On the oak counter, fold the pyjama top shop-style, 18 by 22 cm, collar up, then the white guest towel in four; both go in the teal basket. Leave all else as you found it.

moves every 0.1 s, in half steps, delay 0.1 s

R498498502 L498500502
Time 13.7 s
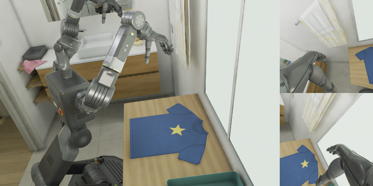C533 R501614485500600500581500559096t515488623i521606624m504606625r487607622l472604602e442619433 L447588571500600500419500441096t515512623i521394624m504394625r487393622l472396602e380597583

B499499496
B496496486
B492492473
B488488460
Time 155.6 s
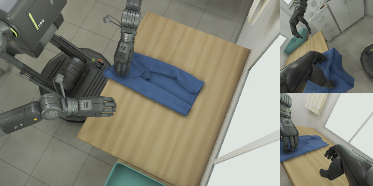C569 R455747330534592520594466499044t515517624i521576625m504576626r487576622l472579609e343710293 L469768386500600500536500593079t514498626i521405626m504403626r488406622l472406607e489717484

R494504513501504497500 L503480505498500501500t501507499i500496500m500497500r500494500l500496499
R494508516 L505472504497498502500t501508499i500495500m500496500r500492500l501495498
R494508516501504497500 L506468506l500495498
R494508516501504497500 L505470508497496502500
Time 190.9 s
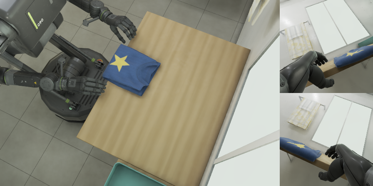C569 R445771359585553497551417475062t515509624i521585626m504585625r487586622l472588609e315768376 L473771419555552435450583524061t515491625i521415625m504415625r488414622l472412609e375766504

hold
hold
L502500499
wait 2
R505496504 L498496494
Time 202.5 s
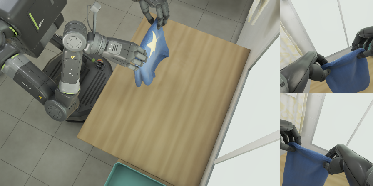C569 R490697356547587516583462460003t516542622i519560626m504560624r488556622l472556609e418729324 L505697386517587454417537541003t517458622i522440626m504440625r488446622l472444609e484732458

R497498502
hold
hold
hold
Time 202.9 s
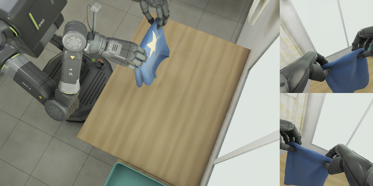C569 R490697356547587515583462460003t516542622i519560626m504560624r488556622l472556609e418729324 L505697386517587454417537541003t517458622i522440626m504440625r488446622l472444609e484732458

hold
hold
hold
hold
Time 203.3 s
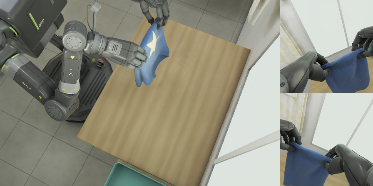C569 R490697356547587516583462460003t516542622i519560626m504560624r488556622l472556609e418729324 L505697386517587454417537541003t517458622i522440626m504440625r488446622l472444609e484732458

hold
hold
B500498500
B502492500
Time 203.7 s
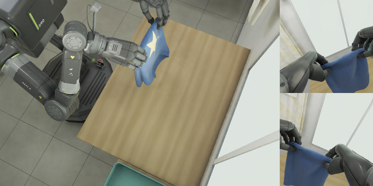C569 R490697356547587516583462460003t516542622i519560626m504560624r488556622l472556609e418729324 L505697386517587454417537541003t517458622i522440626m504440625r488446622l472444609e484732458

B504485500
B507477500
B509469500
L497496495 B511462500
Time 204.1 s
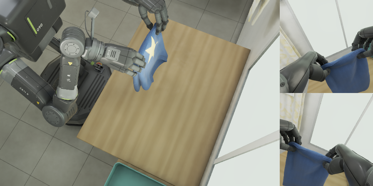C569 R489697349547587515583462460003t516542622i519560626m504560624r488556622l472556609e417730318 L503697379517587454417537541003t517458622i522440626m504440625r488446622l472444609e483732452

B512456500
B514450499
B515445499
B516441500
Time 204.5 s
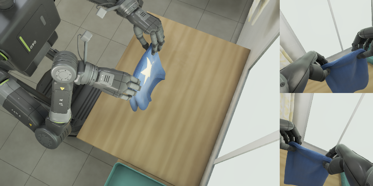C569 R485697328547587515583462460003t516542622i519560626m504560624r488556622l472556609e413730299 L499697358517587454417537541003t517458622i522440626m504440625r488446622l472444609e479732432

B517437500
B518434500
B519432500
B519432499
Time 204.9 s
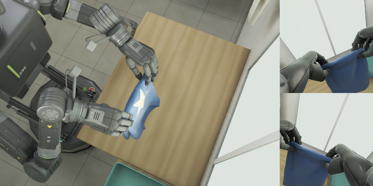C569 R479697300547587515583462460003t516542622i519560626m504560624r488556622l472556609e407729271 L493697329517587454417537541003t517458622i522440626m504440625r488446622l472444609e473732405

B519432499
B519433500
B518434500
B517436500
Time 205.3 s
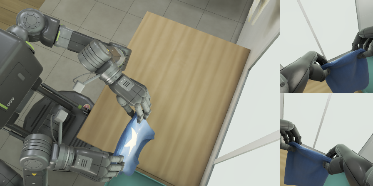C569 R473697269547587515583462460003t516542622i519560626m504560624r488556622l472556609e401729241 L487697299517587454417537541003t517458622i522440626m504440625r488446622l472444609e467732375

B517439500
B516444500
B514449499
B512455499
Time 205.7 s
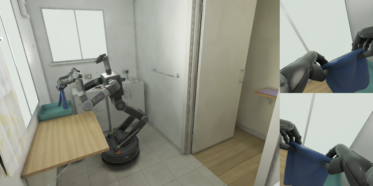C519 R289605638482587454416462461003t516542622i519560626m504560624r488556622l472556609e312637712 L303604608454587516585537538003t517458622i522440626m504440625r488446622l472444609e373639576

B511462500
B509468500
B507475500
B505483500
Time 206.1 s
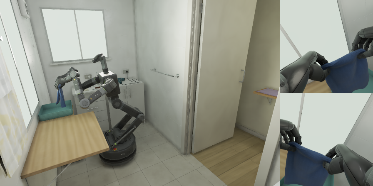C519 R278605651482587454416462461003t516542622i519560626m504560624r488556622l472556609e300637726 L292604621454587516585537538003t517458622i522440626m504440625r488446622l472444609e362639590

B503491500
hold
hold
hold
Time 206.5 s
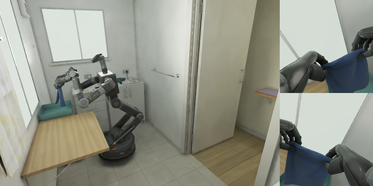C519 R276605654482587454416462461003t516542622i519560626m504560624r488556622l472556609e297637729 L290604624454587516585537538003t517458622i522440626m504440625r488446622l472444609e359639594

hold
hold
hold
hold
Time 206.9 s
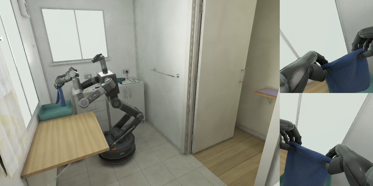C519 R276605654482587454416462461003t516542622i519560626m504560624r488556622l472556609e297637729 L290604623454587516585537538003t517458622i522440626m504440625r488446622l472444609e359639594

hold
hold
hold
hold
